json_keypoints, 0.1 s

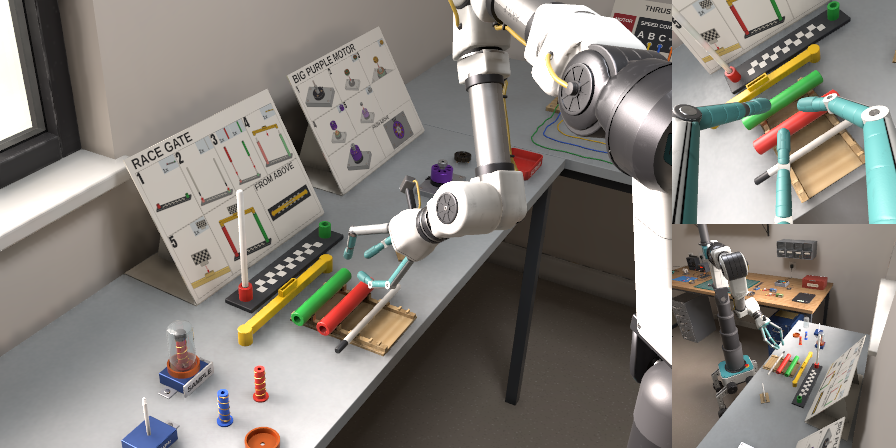R 201 -580 140, 31 -67 -68, -80 20 -57, 33, tips 0 -23 199, 20 12 199, -20 11 199. Base. Camera 631 589 957, -27 -82 -51, -95 31 1
{"arm": {"points": [163.3, -500.3, 221.5, 221.9, -585.7, 155.5, 179.9, -574.9, 125.4], "thumb": [0.0, -22.7, 199.3], "index": [20.1, 11.6, 199.2], "middle": [-19.7, 11.0, 199.5]}, "base": [0.0, 0.0, 0.000]}

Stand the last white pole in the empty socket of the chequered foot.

{"arm": {"points": [147.0, -496.2, 204.6, 200.6, -573.9, 126.0, 161.3, -553.9, 97.1], "thumb": [0.0, -22.8, 199.3], "index": [20.1, 11.7, 199.2], "middle": [-19.9, 11.0, 199.4]}, "base": [0.1, 0.0, 0.000]}
